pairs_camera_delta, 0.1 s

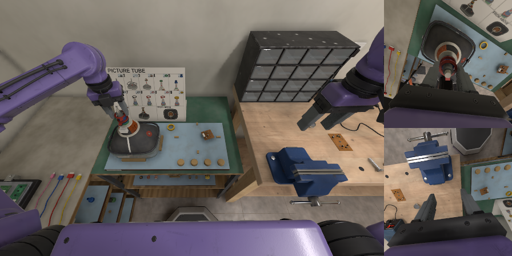R 344 -11 383, 0 58 81, -100 4 -3, 60. L -284 -59 536, 0 58 81, 95 -25 18, 43. Base. Camera 1402, 0 -58 -81

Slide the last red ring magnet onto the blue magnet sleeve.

R: position x=+0 y=+0 z=+0 | L: position x=+0 y=+3 z=+4 rotation rx=+0.0 ry=+2.3 rz=+3.2 grip=-10 | base forward=+0 left=+0 turn_left=+0.0
